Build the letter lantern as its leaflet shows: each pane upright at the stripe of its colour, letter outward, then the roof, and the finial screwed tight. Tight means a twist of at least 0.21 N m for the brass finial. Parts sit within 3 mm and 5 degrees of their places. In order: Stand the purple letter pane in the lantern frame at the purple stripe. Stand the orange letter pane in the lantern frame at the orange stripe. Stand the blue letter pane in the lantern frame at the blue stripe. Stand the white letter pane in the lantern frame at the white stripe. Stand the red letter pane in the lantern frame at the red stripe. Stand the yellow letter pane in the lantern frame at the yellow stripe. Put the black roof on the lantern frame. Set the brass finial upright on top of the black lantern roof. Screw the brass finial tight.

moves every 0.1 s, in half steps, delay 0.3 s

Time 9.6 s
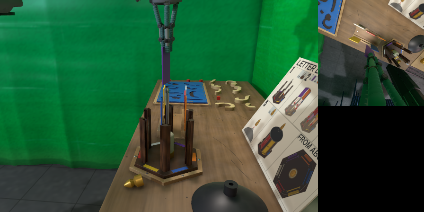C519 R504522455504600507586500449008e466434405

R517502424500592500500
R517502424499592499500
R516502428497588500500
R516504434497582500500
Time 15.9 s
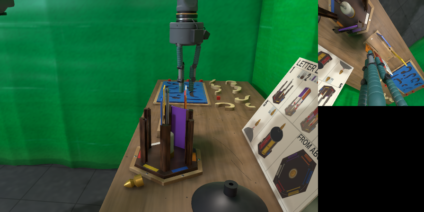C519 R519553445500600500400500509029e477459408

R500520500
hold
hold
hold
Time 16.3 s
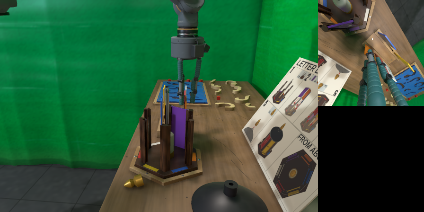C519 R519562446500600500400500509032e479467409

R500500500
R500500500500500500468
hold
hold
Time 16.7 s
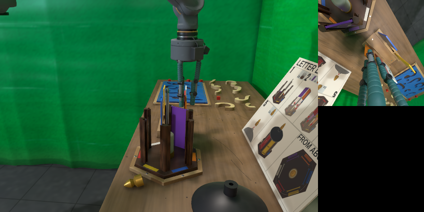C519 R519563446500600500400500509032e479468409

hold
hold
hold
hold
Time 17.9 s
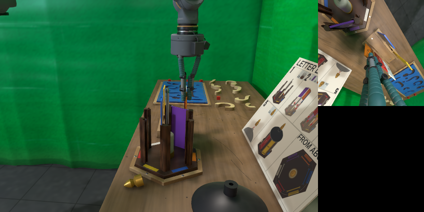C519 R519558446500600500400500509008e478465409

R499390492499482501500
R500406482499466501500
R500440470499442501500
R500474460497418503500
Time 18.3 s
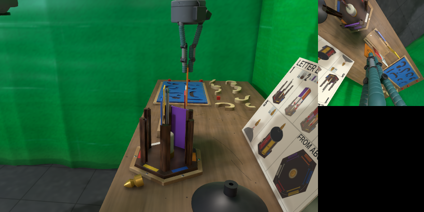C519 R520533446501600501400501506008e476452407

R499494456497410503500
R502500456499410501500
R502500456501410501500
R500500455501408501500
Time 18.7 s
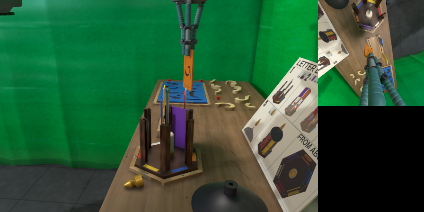C519 R520522439500600500410500457008e476441401

R500502455499408501500
R502502456499408501500
R500502457499410501500
R500500457500410500500
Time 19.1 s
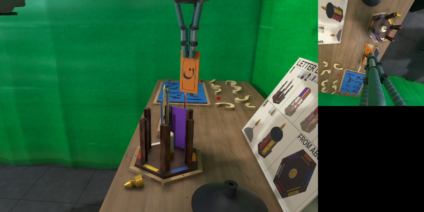C519 R520522429500600501459501409008e476433394

R500500455500408500500
R500502455499408501500
R502502456499410501500
R502502459499410501500
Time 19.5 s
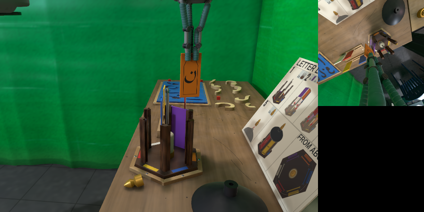C519 R520523420501600500527500404008e476428388

R500502457499412501500
R499502459499418501500
R501502466499430501500
R501506474499444501500
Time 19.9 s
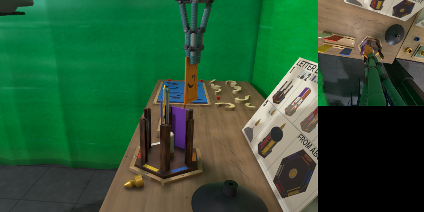C519 R520523410501600500583500444008e477424381

R500514484500466500500
R500518494500486500500
R500510500
R500504500
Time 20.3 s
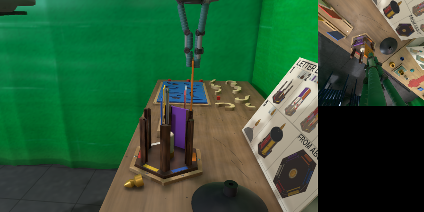C519 R520525403500600500599500489008e478421376

hold
hold
hold
R499504499501500501500
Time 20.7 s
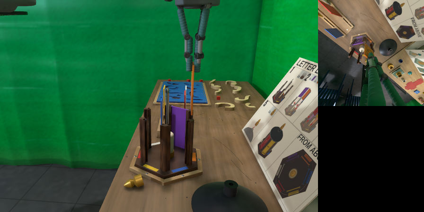C519 R520527403500600500600500492008e478422375

R498508496501502501500
R500514494501502501500
R500520497
R500530500
R500542500
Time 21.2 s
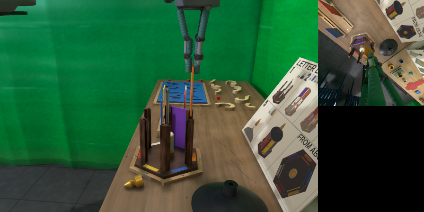C519 R520528402500600500600500491008e479422375

R500562500
R500576500
R499582501
R497580500
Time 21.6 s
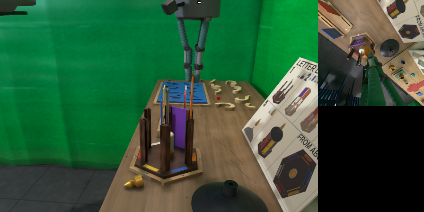C519 R520535402499600501600501491008e481425376

R497566500
R497550500
R500534500
R500520500
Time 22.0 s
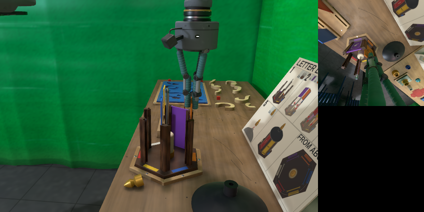C519 R520552402500600500600501491008e488434381

R499508501
hold
hold
R500502500500500500510
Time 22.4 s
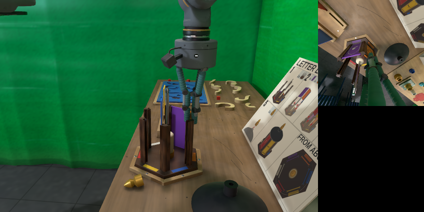C519 R520561402500600501600501491008e491439383

R500502500500500500507
hold
R500500500
R500490500
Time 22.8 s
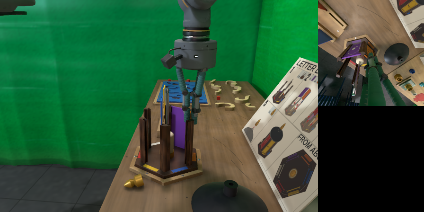C519 R520561402500600501600500491010e491439383

R500474500
R500448500
R500416500
R497398503500508500500
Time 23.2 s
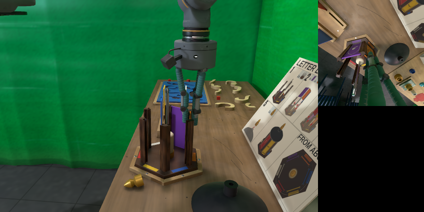C519 R520560402500600501600500491016e491439383

R494398510499522501500
R489420522499546501500
R484456536499572501500
R480484544497588503500
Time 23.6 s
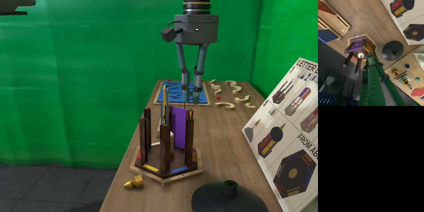C519 R520543402500600501599500489016e484428379

R479498545496592502500
R478500542497592500500
R478500542499592501500
R478500542500592500500
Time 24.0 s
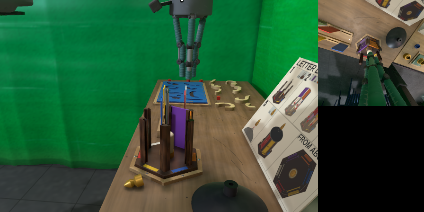C519 R517532409499600501582501443016e477424381

R477502544500592500500
R477502544501592501500
R479500545501592501500
R480500544500592500500
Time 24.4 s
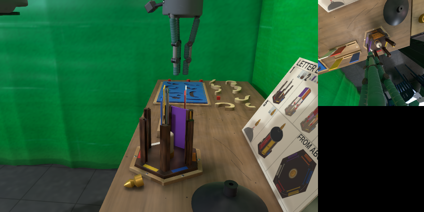C519 R512532419498600500525500403016e473427388

R480504544500592500500
R479512545501592501500
R477520544501592501500
R480532541500588500500
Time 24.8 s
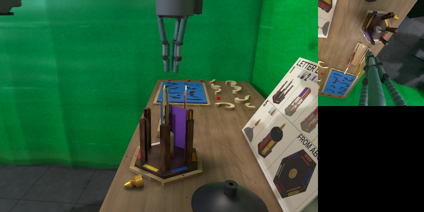C519 R507532428498600502456500410016e469429395

R481546539500582497500
R482550535500572497500
R486546528500558500500
R493534517500542500500
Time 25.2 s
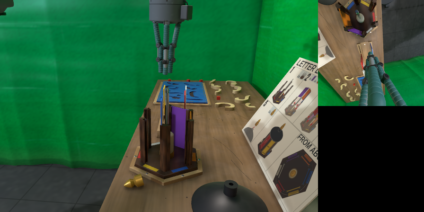C519 R502536438498600503409499459016e466434401

R495522512501526499500
R498512506501514499500
hold
hold
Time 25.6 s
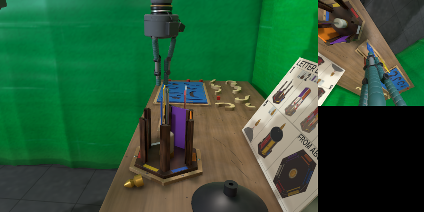C519 R499546444499600503400499503016e464441407

hold
hold
hold
R499510504500500500516
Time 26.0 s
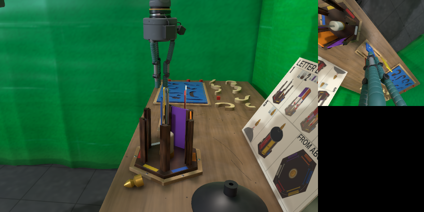C519 R499548445500600503400500510016e464442408

R502522507
R502538513500498500500
R504550514
R503550511
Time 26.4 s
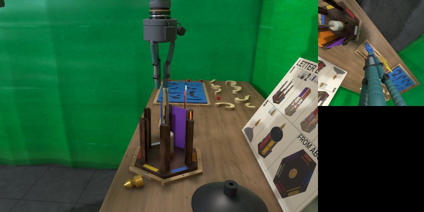C519 R499549445500600504400500510020e464442408

R500544506
R499530501
R499518501
R501508501
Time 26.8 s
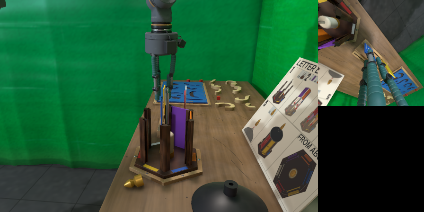C519 R499560448500600503400500509032e466450411

hold
hold
hold
R500500500500500500468
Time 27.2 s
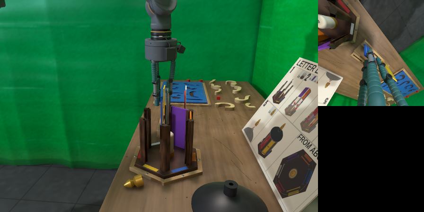C519 R499563448500600503400500509032e467453412

hold
hold
hold
hold
hold
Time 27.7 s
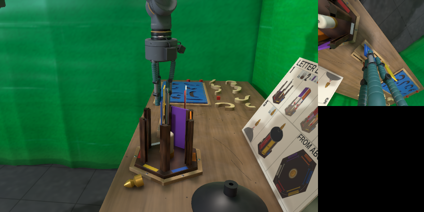C519 R500563448500600503400500509023e467453412

hold
hold
R500498500
R500486500
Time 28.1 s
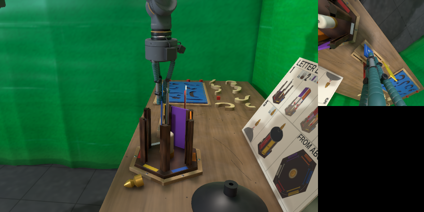C519 R500563448500600503400500509009e467453412

R500466500
R500436500
R499412499
R499396499
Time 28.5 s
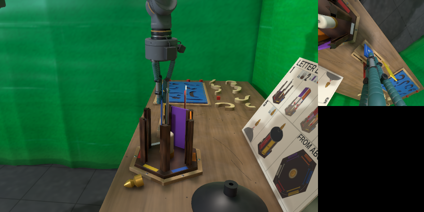C519 R500562448500600504400500509009e467452412

R501390499
R504390496499494501500
R510398485499484501500
R527430457499460501500
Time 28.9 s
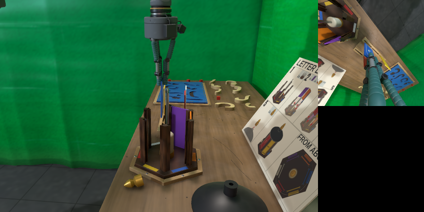C519 R499544448501600504400500509008e463441409

R545466431499432501500
R556492416499418501500
R559500413499414501500
R557502414499414501500
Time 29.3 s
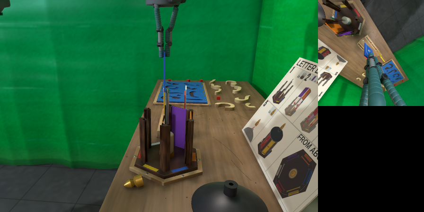C519 R502523444501600504400501493008e462431402

R554502415499414501500
R546504415499414501500
R533504414501414501500
R506502415501414501500e512472444
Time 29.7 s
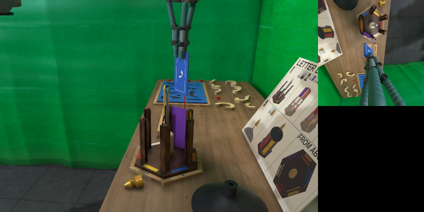C519 R515522425498600503424500434008e472428391

R481500419499414501500e494464449
R463500427497422500500
R457502437499434501500
R462504450499446501500
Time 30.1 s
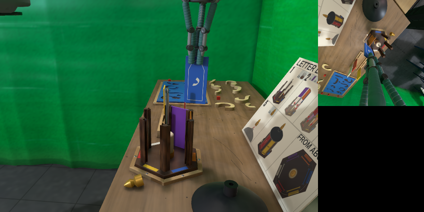C519 R521523406497600501481501402008e478424379

R469506462499458501500
R482512478499478501500
R494518492499492501500
R500514500
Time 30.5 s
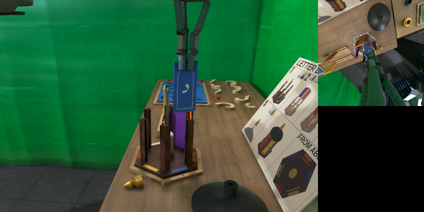C519 R513524392497600500532500405008e472417371

hold
hold
hold
hold
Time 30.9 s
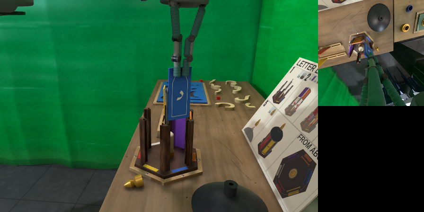C519 R511527389497600498542500409008e472416370

hold
R499504499
R496510496
R497514497
